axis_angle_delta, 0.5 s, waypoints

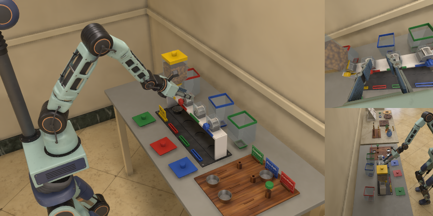R 661 82 1009, 77 17 -62, 13 -99 -11, 50. Base. Camera -31 -1219 1945, 32 76 -57, 90 -44 -8

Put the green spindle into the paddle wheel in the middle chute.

position: 2.4 -15.6 2.1; rotation: -0.89 -0.12 0.44 33.1
base: 0.0 0.0 0.0
